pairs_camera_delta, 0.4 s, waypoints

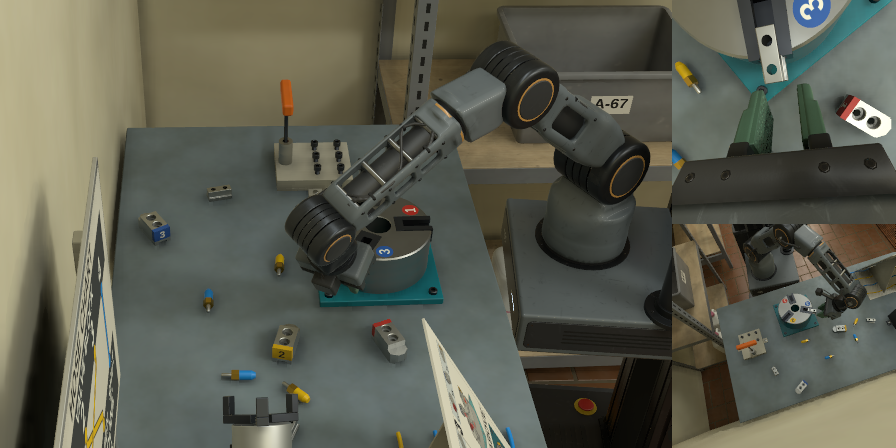R 14 75 1635, 19 35 92, 91 30 -30, 26. Base. Camera 1162, 5 -78 -63

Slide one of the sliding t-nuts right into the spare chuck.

position x=+18 y=-1 z=+3 rotation rx=+0.1 ry=+0.0 rz=-0.1 | base forward=+0 left=+0 turn_left=+0.0
